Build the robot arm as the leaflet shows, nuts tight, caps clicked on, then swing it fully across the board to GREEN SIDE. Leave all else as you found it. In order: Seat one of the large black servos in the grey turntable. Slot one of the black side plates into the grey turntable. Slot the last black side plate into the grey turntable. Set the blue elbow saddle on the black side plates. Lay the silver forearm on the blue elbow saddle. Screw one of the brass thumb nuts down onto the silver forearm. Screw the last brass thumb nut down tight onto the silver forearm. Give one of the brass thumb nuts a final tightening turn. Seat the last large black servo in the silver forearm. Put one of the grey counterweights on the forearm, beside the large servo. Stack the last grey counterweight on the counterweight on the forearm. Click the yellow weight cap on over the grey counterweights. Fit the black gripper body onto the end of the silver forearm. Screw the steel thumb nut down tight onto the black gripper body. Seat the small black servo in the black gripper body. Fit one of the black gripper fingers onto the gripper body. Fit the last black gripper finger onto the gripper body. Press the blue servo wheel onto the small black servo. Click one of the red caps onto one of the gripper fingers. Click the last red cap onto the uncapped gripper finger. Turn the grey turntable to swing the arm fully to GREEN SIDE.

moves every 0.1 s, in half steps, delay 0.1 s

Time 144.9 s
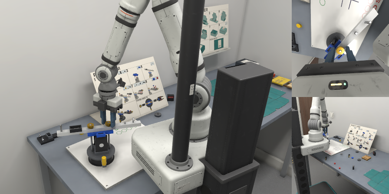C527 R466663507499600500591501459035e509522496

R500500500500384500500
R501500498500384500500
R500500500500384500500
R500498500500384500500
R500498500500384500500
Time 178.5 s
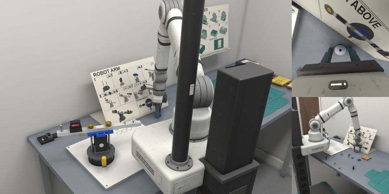C527 R524706602500600501519499598047e531561569

R500500500500500500462
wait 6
R500498500
R500494500
R498478499
R496460495
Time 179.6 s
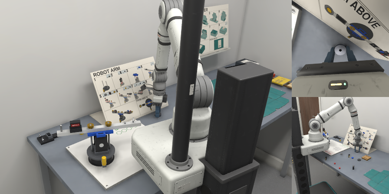C527 R524706602500600501519499598037e531560569

R484438484500498500500
R470422465
R448426443500498500500
R431440425500496500500
R422452416
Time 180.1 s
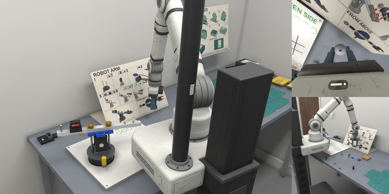C527 R516689593500600502517499598037e528547558

R421456415499496502500
R422456413499496502500
R421456415497496501500
R419456414497496501500
R419456414500494500500
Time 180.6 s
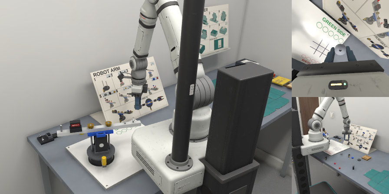C527 R494677571500600501514499599037e516535539

R421456415500494500500
R421456415499494502500
R421458415
R419458414497496501500
R418456415498494499500
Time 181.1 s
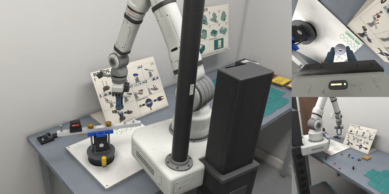C527 R473665548499600502510498600037e510527519

R418456415500494500500
R418456415499494502500
R419456414
R418456415499496502500
R416458414500496500500
